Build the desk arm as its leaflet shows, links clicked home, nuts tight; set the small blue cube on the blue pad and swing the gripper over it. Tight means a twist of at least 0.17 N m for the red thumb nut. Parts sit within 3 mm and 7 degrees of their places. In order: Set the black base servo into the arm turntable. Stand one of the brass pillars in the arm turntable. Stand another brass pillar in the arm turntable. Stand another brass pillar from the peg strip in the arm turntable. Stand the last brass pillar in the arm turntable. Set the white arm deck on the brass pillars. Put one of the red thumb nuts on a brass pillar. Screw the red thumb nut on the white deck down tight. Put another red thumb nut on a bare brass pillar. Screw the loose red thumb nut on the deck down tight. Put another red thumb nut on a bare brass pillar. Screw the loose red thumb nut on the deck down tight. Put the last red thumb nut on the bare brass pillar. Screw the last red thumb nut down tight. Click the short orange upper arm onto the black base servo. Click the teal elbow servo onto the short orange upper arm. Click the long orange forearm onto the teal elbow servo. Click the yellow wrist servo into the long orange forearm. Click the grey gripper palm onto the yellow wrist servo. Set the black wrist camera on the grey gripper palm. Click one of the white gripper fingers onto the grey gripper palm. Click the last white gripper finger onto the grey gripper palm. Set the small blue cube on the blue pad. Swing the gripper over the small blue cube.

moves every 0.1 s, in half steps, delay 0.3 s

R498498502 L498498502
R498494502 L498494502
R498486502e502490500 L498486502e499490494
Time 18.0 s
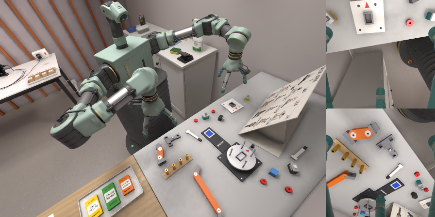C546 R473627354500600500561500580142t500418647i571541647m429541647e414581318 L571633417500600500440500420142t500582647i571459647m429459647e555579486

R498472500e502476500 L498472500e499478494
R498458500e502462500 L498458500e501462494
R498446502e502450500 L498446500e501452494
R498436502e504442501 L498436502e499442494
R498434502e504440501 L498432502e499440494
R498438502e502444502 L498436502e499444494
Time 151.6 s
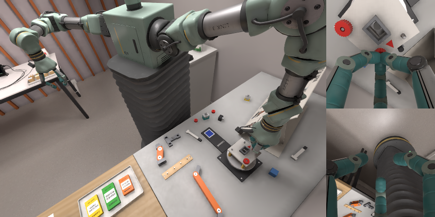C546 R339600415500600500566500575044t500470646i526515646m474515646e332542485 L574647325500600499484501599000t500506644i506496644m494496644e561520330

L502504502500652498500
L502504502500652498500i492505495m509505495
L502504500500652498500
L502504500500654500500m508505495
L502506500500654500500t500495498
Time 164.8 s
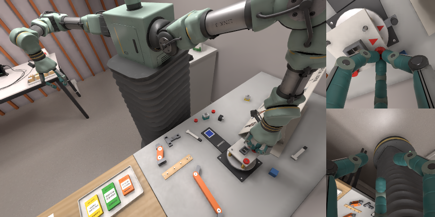C546 R339600415500600500566500575044t500470646i526515646m474515646e332542485 L574647325500600499593500537005t500511646i508494646m491496646e564519333

L503512504502654498500m499495502
L502512502500654498500i505501502
L503512504500654500500
L503512504500654500500i506500502
L503512504500654500500m499494502
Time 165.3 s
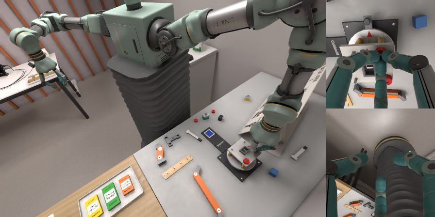C546 R339600415500600500566500575044t500470646i526515646m474515646e332542485 L574647325501600500574499433004t500511646i508494646m491496646e565519334

L502512502500654500500i506500502m498494502
L502512502500654500500
L502510502500654500500m498493503
L502510502500652500500i506500503
L502510502500644500500m497493503
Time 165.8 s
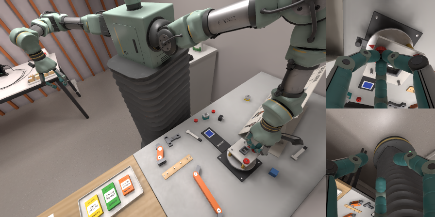C546 R339600416500600500566500575044t500470646i526515646m474515646e332542485 L574647325500600500472500404004t500511646i509495646m492496646e567520337

L502510500500604500500i506499503m496492503
hold
hold
hold
Lm495493503
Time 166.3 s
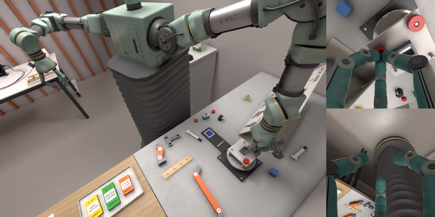C546 R339600416500600500566500575044t500470646i526515646m474515646e332542485 L574647326501600500408501460004t500511646i509495646m492495646e569520339

hold
L502504500
L502496502498496502500i506498503m494493503
L502494500498454502500m494493503
L502492500498406500500i505498503m496497502
L500494500500368500500i501499501m502504499
L498494502500354500500i496501498m504506498
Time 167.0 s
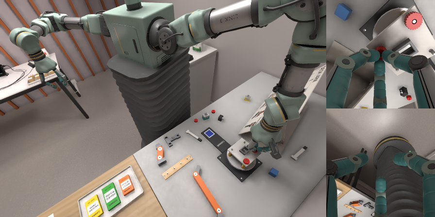C546 R339600415500600500566500575044t500470646i526515646m474515646e332542485 L574647326500600500408500460009t500511646i511495647m489490648e570519340

L498496502500352500500
L500498502498352500500i496501498
L502498502498352500500
L502498502498352502500
L501498504500352502500
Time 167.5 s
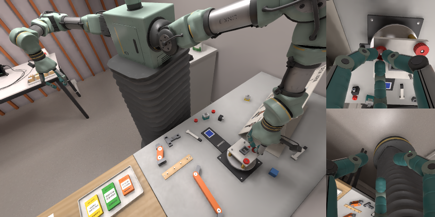C546 R339600415500600500566500575044t500470646i526515646m474515646e332542485 L574646325500600500482500402007t500511646i511494647m490494647e566518336

L500498502500350502500
L500498502500350500500
L500498502500352500500
L500498502500352500500
L501496504500352500500
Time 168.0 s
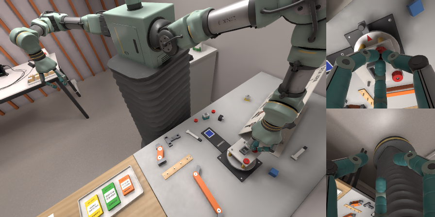C546 R339600415500600500566500575044t500470646i526515646m474515646e332542485 L574647325500600500581500441006t500511646i509495647m491494647e565519335

L500496502500350500500
L500498502498352500500
L500498502498352502500
L501498504498352502500
L501498504500352502500
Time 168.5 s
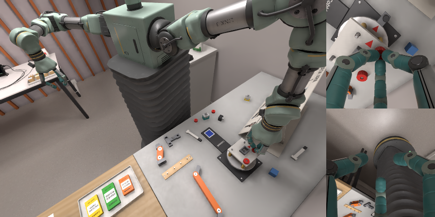C546 R339600415500600500566500575044t500470646i526515646m474515646e332542485 L574646325500600500588500548006t500511646i509495647m491494647e563518332

L500498502500352500500
L500498502500352500500e473504472
L500498502500350500500
L500498502500350500500
L500498502498350500500
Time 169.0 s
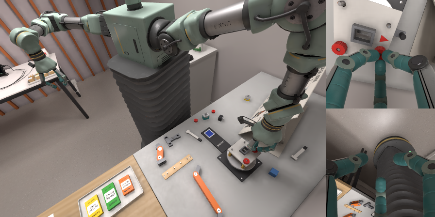C546 R339600415500600500566500575044t500470646i526515646m474515646e332542485 L574647325500600500496500600006t500511646i509495647m491494647e559519328

L500500502498352500500
L500502502498360502500
L500508502500402502500
L500512502500456500500
L500512502500534500500
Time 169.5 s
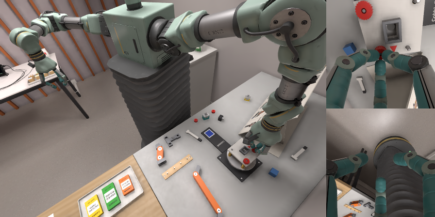C546 R339600415500600500566500575044t500470646i526515646m474515646e332542485 L574647325500600500408501540006t500511646i509495647m491494647e551522320

L500512502500596500500m499501500
L500512502500636500500
L500510502500648500500
L499510504502652502500t500499500
L499510504502654500500i502500501m500498501
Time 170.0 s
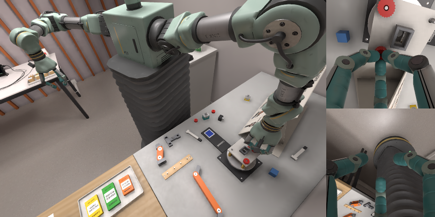C546 R339600416500600500566500575044t500470646i526515646m474515646e332542485 L574647325501600499408501540005t500511647i508494646m491496646e553522322

L499510504502654500500m500498502
L501510504500654500500t500499500i502500502
L501510504502654500500i503501502
L501512504502654500500
L501512504502652500500
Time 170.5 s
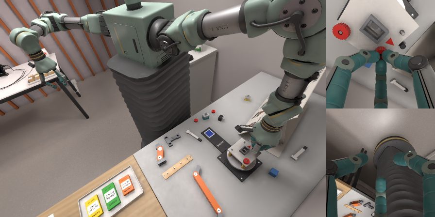C546 R339600415500600500566500575044t500470646i526515646m474515646e332542485 L574647325501600499495501600005t500511647i508494646m491496646e560520329

L501512504502652500500m498498502
L501512506502654500500i503501502
L501512506502654500500m498497502
L503512506500654500500
L503512504500654500500i504501502
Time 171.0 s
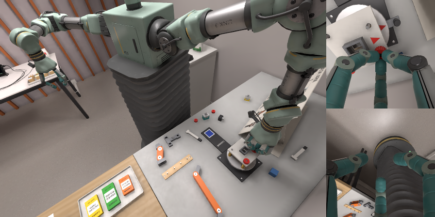C546 R339600415500600500566500575044t500470646i526515646m474515646e332542485 L574647325500600499588500548004t500511647i508494646m491496646e564520332

L503512504500638498500t500500499
L503512504500592498500i505502502
hold
Li506501502m498496502
Li506501502
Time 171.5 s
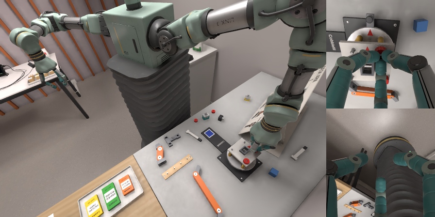C546 R339600416500600500566500575044t500470646i526515646m474515646e332542485 L574647325500600499584500445004t500511647i508494646m491496647e565520334

L504500499500500500500
hold
Li506500502m498495502
hold
Lm498497501
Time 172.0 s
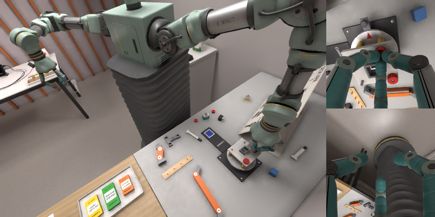C546 R339600415500600500566500575044t500470646i526515646m474515646e332542485 L574647325500600499578500438005t500511646i510496647m491495647e565519334

L500504502500508500500
L500510502500536500500i503500501
L500516502500570500500t500500501m497499501
L500516502500608500500m497499501
L500516502500632500500i502499501
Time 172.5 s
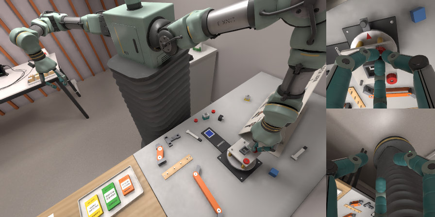C546 R339600415500600500566500575044t500470646i526515646m474515646e332542485 L574647325500600500575500434006t500511646i511495647m491493647e565519334

L502514500500648500500
L502514500500652500500i502498502
L502514500500654500500i502498502m498497502
L502514500498654500500
L500514500498654502500i502497502m499496502
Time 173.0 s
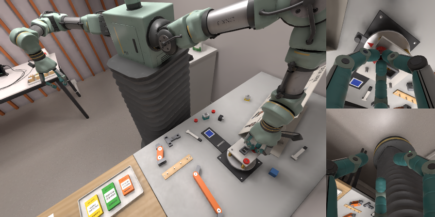C546 R339600416500600500566500575044t500470646i526515646m474515646e332542485 L574648325500600500493500400005t500511647i510496646m490495646e566520335

L500514500500644502500
L500514500500604502500
Li502498503
hold
Li502497503
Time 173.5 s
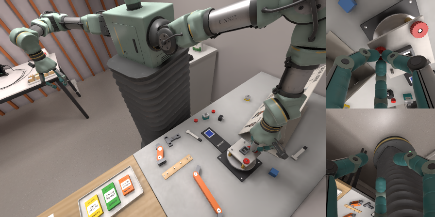C546 R339600416500600500566500575044t500470646i526515646m474515646e332542485 L574648325501600500410501456006t500511647i510495646m490495646e568520338

hold
Lm500496502
L500508502
L500500502500496502500m500495502
L500498500500454502500i503497502
L502498500500404500500
L502498500498368500500m499498501
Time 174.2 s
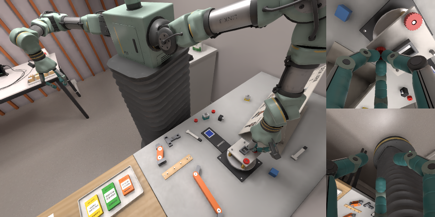C546 R339600416500600500566500575044t500470646i526515646m474515646e332542485 L574647325500600500407500463005t500511647i509495647m490495647e569520338

L500498502498354500500i501498501m499500501
L498498502498352500500i499501499m499502500
L500496502500352502500i498502498m500503498
L500498502500352500500m501503498
L500498502500352500500
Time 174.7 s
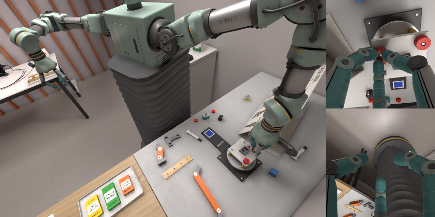C546 R339600415500600500566500575044t500470646i526515646m474515646e332542485 L574647325500600500461500408009t500511647i512492649m490491648e567519336

L500498502500352500500m500501500
L500498502498352500500
L500498502498350500500
L501498504500350500500
L500496502500350502500
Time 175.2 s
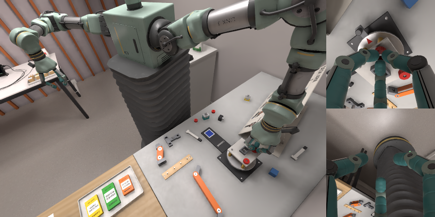C546 R339600415500600500566500575044t500470646i526515646m474515646e332542485 L574647325500600500565500424006t500511647i510494647m491494647e565519334

L500496502500352502500
L502498502500352500500
L500498502500352500500
L500498502500352500500
L500498502500352500500
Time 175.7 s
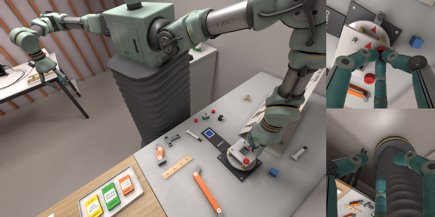C546 R339600415500600500566500575044t500470646i526515646m474515646e332542485 L574647325500600500597500526006t500511647i510494647m491494647e563519332

L500498502500352500500
L500498502500350500500
L500498502498352500500
L500498502498352500500
L501498504498352500500
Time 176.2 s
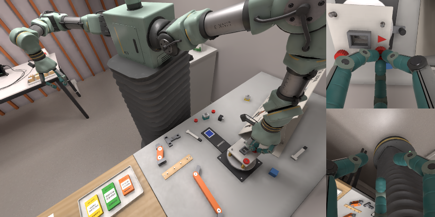C546 R339600415500600500566500575044t500470646i526515646m474515646e332542485 L574647325500600500519500598006t500511647i510494647m491494647e559520328

L501498504500350500500
L500500502500350502500
L500502502500360502500
L500508502500402500500
L500514502500456500500
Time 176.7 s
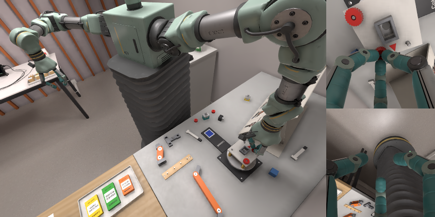C546 R339600415500600500566500575044t500470646i526515646m474515646e332542485 L574647325500600500420500559006t500511647i510494647m491494647e551522320

L500514502500528500500
L500514502500584502500i499499501
L500514502500622502500m499500501
L500514502500634502500
L501514504500638500500t500500499
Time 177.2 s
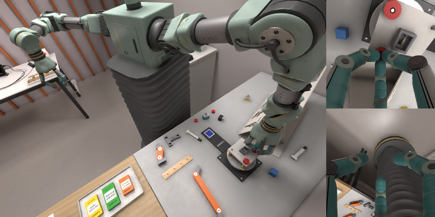C546 R339600416500600500566500575044t500470646i526515646m474515646e332542485 L574648325501600500402501521005t500511647i509495646m491495646e549524319

L501514504500638500500
L501514504502638500500i501499502m499498502
L501514504502638500500
L503514504502638500500i502498502m499497502
L503514504502638500500t500499500
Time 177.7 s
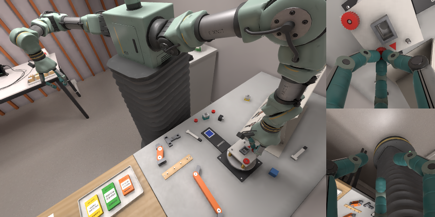C546 R339600416500600500566500575044t500470646i526515646m474515646e332542485 L574648325501600499462501593004t500511646i508495646m491496646e557521325

L503514504502638500500
L503514504502638500500i502498502m499496502
L502514502502640500500
L502514502500640500500m498496502
L502514502500638500500
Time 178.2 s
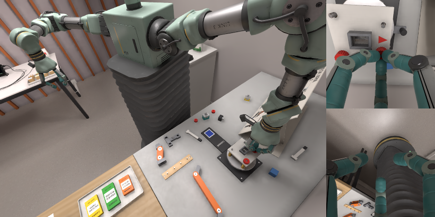C546 R339600416500600500566500575044t500470646i526515646m474515646e332542485 L573648325500600499558500582004t500511647i509495646m491496646e562520330

L502514500500630500500i503498502
L502514500500594500500m498495502
Li503498503m498495503
L502514500500518500500
hold
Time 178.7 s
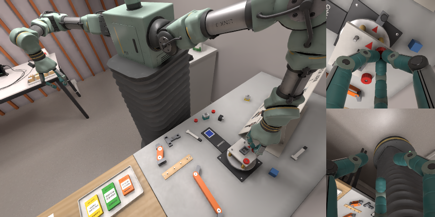C546 R339600416500600500566500575044t500470646i526515646m474515646e332542485 L574648325500600500600500497004t500511646i509495646m491496646e564520333

hold
L502508500t500504500i507496502m493492502
L502502500500498500500t500511500i515492502m486488502
L500502500500470500500i517491501m484487501
L498500502500440500500m485491501
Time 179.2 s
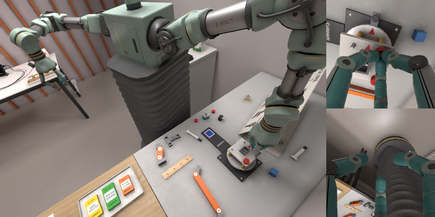C546 R339600416500600500566500575044t500470646i526515646m474515646e332542485 L574648325500600500599500484004t500511646i508494647m492496647e564520333

L500498502498416500500i502499499m498501499
L501496504498414500500i496502499m503505499
L500496502498438500500i495503499
L501498504500468500500
L500498502m502501500
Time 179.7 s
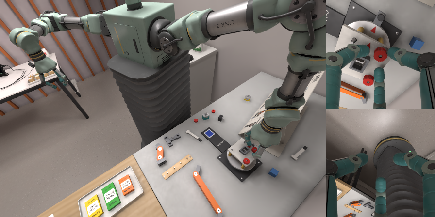C546 R339600415500600500566500575044t500470646i526515646m474515646e332542485 L574648325500600500598500520034t500521646i523487647m477485647e564520332

hold
hold
L500504502500500500500
L500508502500498500500
L500512502
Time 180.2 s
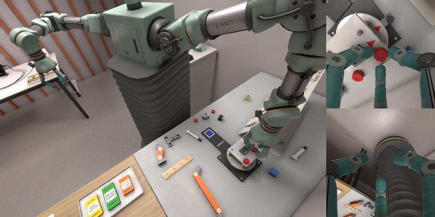C546 R339600415500600500566500575044t500470646i526515646m474515646e332542485 L574648325500600500592500539027t500521646i519489647m481489647e563520332

L500512502t500496500i496502500m504503500
Lt500495500i496503500
Li496503500m505503500
L500500502i495502500m505503500
Lt500501500i500500499m503501500
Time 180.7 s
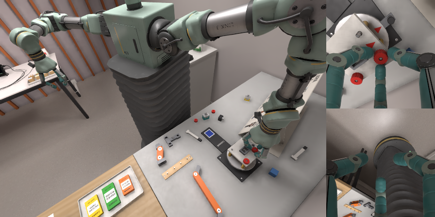C546 R339600415500600500566500575044t500470646i526515646m474515646e332542485 L574650325500600500592500540021t500518647i517491647m484491647e564522331

Lt500493497i492504496m508504496
Lt500487494i485509491m515508491
Lt500482491i479512487m519511487
L501498504500502500500t500484492i480512488
L500498502500516500500
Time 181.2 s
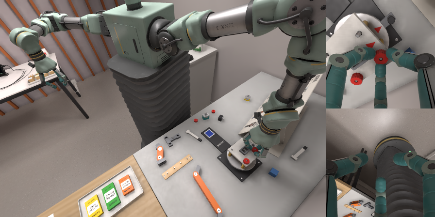C546 R339600415500600500566500575044t500470646i526515646m474515646e332542485 L574651325500600500592500540016t500517646i515492646m487492646e564522331

L502498502500530500500
L502498502500542500500i482512489
L502498502500546500500
L502498502498546500500i483514489
L502498502498546500500
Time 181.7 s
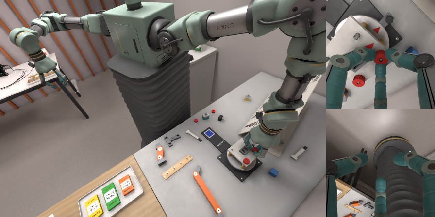C546 R339600415500600500566500575044t500470646i526515646m474515646e332542485 L574651325500600500596500527015t500516646i513491646m487493646e564522331

L502498502500546500500
L502498502500546500500
L502498502500546500500
L502498500500546500500i485515489m520509488
L502498500500546500500
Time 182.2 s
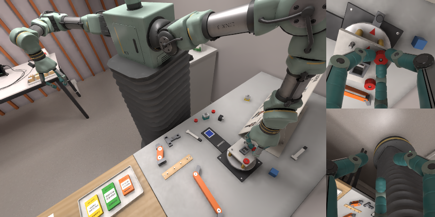C546 R339600415500600500566500575044t500470646i526515646m474515646e332542485 L574651325500600500600500493016t500516646i513491646m486494646e565522332

L500498500500546500500i486516489m522507488
L500498500498546500500
L500498502500544500500i485518488m522505488
L502498502500532500500
Li487520488m522502489
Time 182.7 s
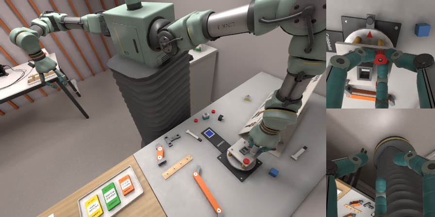C546 R339600415500600500566500575044t500470646i526515646m474515646e332542485 L574651325500600500592500460015t500516646i513489646m486496646e565522333

hold
Li487522488m522501489
hold
L503498504498498500500t500489494i488514491m515504492
L503498504498488500500t500496499i496506498m506500498
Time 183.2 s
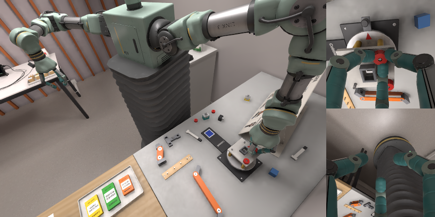C546 R339600415500600500566500575044t500470646i526515646m474515646e332542485 L574651325500600500585500448015t500515646i512489646m486497646e565523333

L502498502500478500500t500501500i501500500m499500500
L500498502500470500500t500502500i502499500m499499500
L500498502500462500500t500503500i503499500m498498500
L500498502500434500500
L500498502500406500500
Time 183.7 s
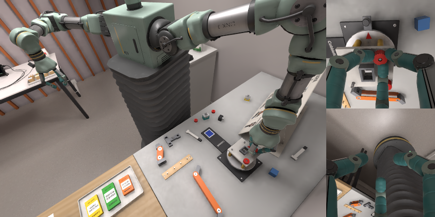C546 R339600415500600500566500575044t500470646i526515646m474515646e332542485 L574651325500600500590500457019t500517646i514488646m484496646e565522333

L500498502500384500500i501499500
L500498502500384500500t500496500i499504500m505499500
L501498504500418500500
L501498504500458500500t500496500i498504500m505500500
Lt500499500i500501500m501500500
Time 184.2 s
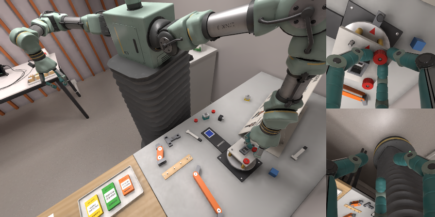C546 R339600415500600500566500575044t500470646i526515646m474515646e332542485 L574651325500600500597500523021t500519646i516488646m484494646e564522331

Lt500493497i492505496m508505496
Lt500487493i484508491m515509490
L501500504500502500500t500484491i480511488m520512487
L498498502498512500500m519511488
L499498504498522500500
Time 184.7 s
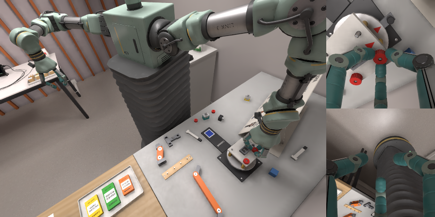C546 R339600415500600500566500575044t500470646i526515646m474515646e332542485 L574651325500600500592500540016t500516646i515491646m487493646e564522331

L499498504500530500500t500486493
L499498504500532500500
L500498502500532500500
L500498502500532500500
L500498502500532500500i484512490m520507489
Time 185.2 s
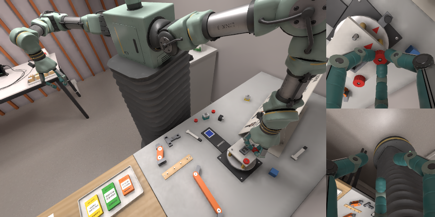C546 R339600415500600500566500575044t500470646i526515646m474515646e332542485 L574651325500600500597500526015t500515646i513490645m486495646e564522332

L500498502500534500500
L500498502500534500500i486514490m522505489
L500498502500532500500
L500498502500522500500i487516490m523503488
hold
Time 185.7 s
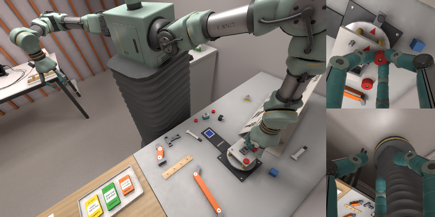C546 R339600415500600500566500575044t500470646i526515646m474515646e332542485 L574651325500600500600500502015t500515646i511488645m485498646e565522332

Li488517490
Lm523502489
hold
Li488518490m524501488
L500498502500510500500
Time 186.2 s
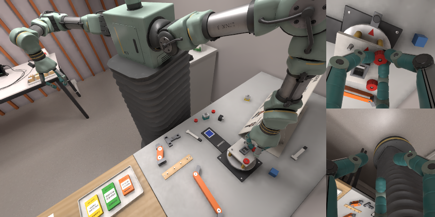C546 R339600415500600500566500575044t500470646i526515646m474515646e332542485 L574651325500600500600500493015t500515646i511488645m485497646e565522332

L500498502500518500500i489519490m524500488
L500498502500526500500
L500498502500526500500
hold
Lt499486493i488520489m524500488
